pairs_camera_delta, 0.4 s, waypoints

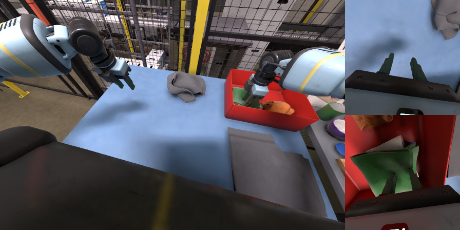R 366 -69 578, 0 58 81, -24 79 -57, 34. L -198 -125 494, 15 38 91, 96 15 -22, 45. Base. Head 14 54. Camera 502, 0 -58 -81

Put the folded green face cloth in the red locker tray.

R: position x=+1 y=-2 z=+2 rotation rx=+0.3 ry=-0.1 rz=-0.2 grip=-16 | L: position x=+1 y=+0 z=+0 rotation rx=+0.0 ry=+0.0 rz=+0.5 | base forward=+0 left=+0 turn_left=+0.0
